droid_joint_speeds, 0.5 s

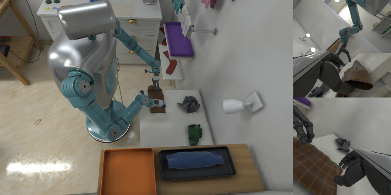R joints 36 22 -67 98 -4 -59 63, 473 -22 51, 15 12 -98, 96 22 17, 34, tips 15 22 124, 21 71 125, 4 71 125. L joints 24 33 -40 62 139 -62 -119, 427 142 38, 17 -70 -70, -17 68 -72, 71, tips 15 -4 124, 21 -90 125, 4 -90 125. Torso joints 299. Base. Camera 396 -569 1079, -2 51 -86, 98 17 8

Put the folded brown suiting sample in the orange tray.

[0.00, 0.00, 0.00, 0.00, 0.00, 0.00, 0.00, 0.65, 0.000, 0.000, 0.000, 0.000, 0.000, 0.000, 0.000, 0.000, 0.000, 0.00, -0.01, 0.01, -0.06, 0.00, -0.05, -0.03, 0.45, 0.000, -0.014, 0.000, 0.000, 0.016, 0.000, 0.000, 0.016, 0.000, 0.000, 0.000, 0.000, 0.000]
